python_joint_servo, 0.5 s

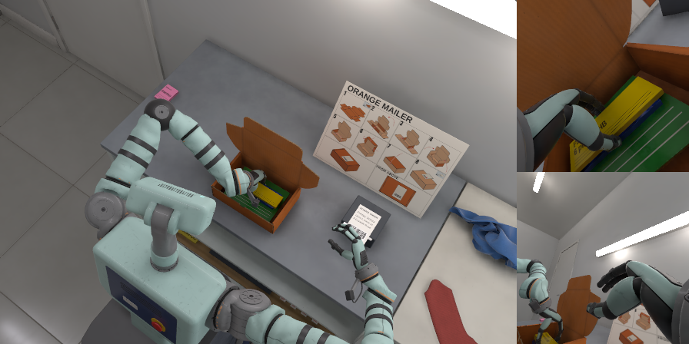R joints 65 110 -85 113 25 81 50, 425 -303 1024, 9 96 -26, 60 15 79, 30, tips 13 18 105, 18 61 105, 4 61 105. L joints 117 39 -103 116 81 -84 138, 491 7 862, 0 -1 -100, -100 -1 0, 43, tips 12 -10 105, 17 -66 105, 4 -66 105. Torso joints 166. Base. Camera -121 -403 2300, 40 27 -87, 57 -82 1
right.servo_j([1.134, 1.923, -1.491, 1.973, 0.431, 1.415, 0.881])
right.gripper.move(0.030)
right.move_thumb(0.013, 0.018, 0.105)
right.move_index(0.018, 0.061, 0.105)
right.move_middle(0.004, 0.061, 0.105)
left.servo_j([2.036, 0.676, -1.795, 2.017, 1.421, -1.461, 2.401])
left.gripper.move(0.043)
left.move_thumb(0.012, -0.010, 0.105)
left.move_index(0.017, -0.066, 0.105)
left.move_middle(0.004, -0.066, 0.105)
torso.move(0.166)
base.move(0.000, 0.000, 0.000)

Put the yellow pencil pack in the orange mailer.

right.move_index(0.018, 0.060, 0.105)
right.move_middle(0.004, 0.060, 0.105)
left.servo_j([2.035, 0.676, -1.795, 2.015, 1.422, -1.459, 2.398])
left.gripper.move(0.071)
left.move_thumb(0.012, 0.000, 0.104)
left.move_index(0.018, -0.084, 0.105)
left.move_middle(0.004, -0.085, 0.105)
